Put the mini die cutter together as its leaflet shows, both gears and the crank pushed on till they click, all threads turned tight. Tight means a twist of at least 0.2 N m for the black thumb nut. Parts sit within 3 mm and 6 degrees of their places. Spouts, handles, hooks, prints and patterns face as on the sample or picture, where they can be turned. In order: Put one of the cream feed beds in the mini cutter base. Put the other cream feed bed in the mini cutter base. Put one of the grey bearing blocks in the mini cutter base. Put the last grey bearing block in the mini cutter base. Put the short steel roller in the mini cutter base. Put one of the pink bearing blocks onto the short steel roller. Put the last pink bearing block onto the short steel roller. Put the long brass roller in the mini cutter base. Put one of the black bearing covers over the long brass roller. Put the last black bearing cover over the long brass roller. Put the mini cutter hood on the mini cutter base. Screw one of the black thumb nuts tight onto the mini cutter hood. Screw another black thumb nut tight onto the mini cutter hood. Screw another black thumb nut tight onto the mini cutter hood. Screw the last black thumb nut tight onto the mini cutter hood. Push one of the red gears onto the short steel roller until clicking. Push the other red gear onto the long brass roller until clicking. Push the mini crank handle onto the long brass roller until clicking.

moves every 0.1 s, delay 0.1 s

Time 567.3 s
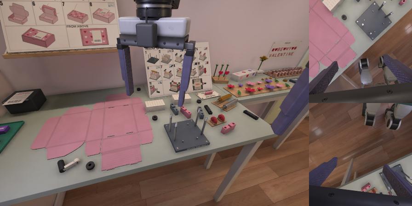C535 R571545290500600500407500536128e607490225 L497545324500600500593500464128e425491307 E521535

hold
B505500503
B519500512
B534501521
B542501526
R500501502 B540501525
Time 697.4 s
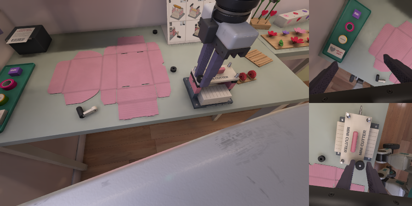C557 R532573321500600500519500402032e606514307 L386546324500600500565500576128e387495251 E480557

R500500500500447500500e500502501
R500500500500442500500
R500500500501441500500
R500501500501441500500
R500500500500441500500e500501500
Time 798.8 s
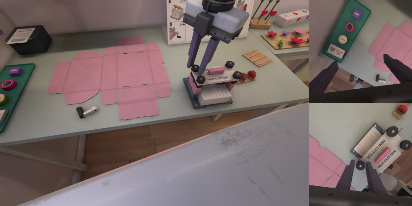C557 R530574334500600500567500426031e601510309 L386546324500600500565500576128e387494251 E480557

R513479503500503499500
R526483507501506497500
R543489510502509496500
R557494513502512495500
R564503515503514494500
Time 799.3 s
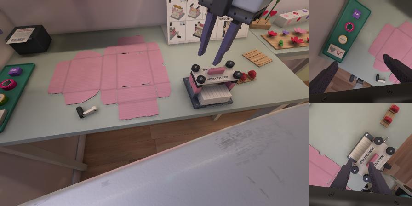C557 R541565336504600502560499420045e607509304 L386546324500600500565500576128e387494251 E480557

R564512515503514493500
R562522513503513493500
R559530511504512494500
R553533508503511495500
R546532507503509495500
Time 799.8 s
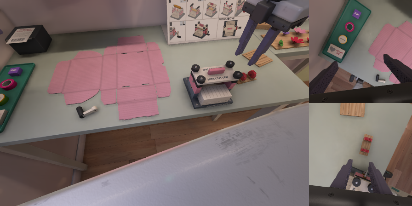C557 R575573343514599505538499408045e621522291 L386546324500600500565500576128e387494251 E481557

R532527505502506496500
R518520503501504498500
R508510501
R503503500501500499500
R500500500
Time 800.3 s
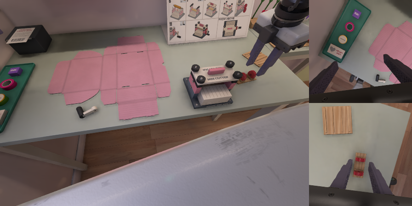C557 R591585345519598505528500404045e625529285 L386546324500600500565500576128e387494251 E481557

hold
R500501501
R500508501
R501516501
R502518501
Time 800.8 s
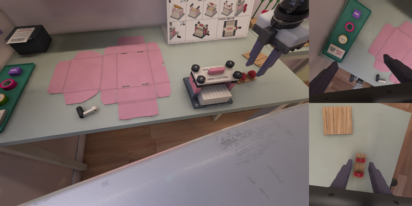C557 R591587346520598506528500404045e625530285 L386546324500600500565500576128e387494251 E480557

R502516500
R501509500
hold
hold
R500500500500500500460
R500500500500500500460
